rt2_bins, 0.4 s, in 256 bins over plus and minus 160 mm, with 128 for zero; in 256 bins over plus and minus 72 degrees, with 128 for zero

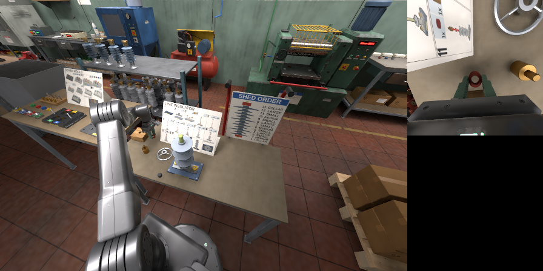R 537 -532 47, 0 0 -100, -22 98 0, 30. Base. Head -62 45. Camera -130 -75 764, 33 -63 -71, -89 -46 0

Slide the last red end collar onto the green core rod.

0 83 141 198 128 128 128 192 128 128 128 128 128
